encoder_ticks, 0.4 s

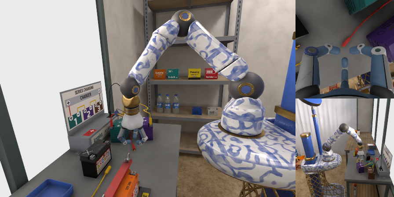R joints 27 39 38 113 131 -45 16, 491 -16 46, 2 -17 -99, -89 -46 5, 26, tips 0 -21 132, 19 11 133, -18 11 133. Torso joints 518. Base. Camera 392 566 393, 5 -97 -26, -100 -5 -4
2353,2496,2481,3331,3537,1531,2226,26,0,-21,132,19,11,133,-18,11,133,518,0,0,2048

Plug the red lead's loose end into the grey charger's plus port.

2374,2519,2483,3314,3550,1529,2201,26,0,-21,132,19,11,133,-19,10,133,518,0,0,2048
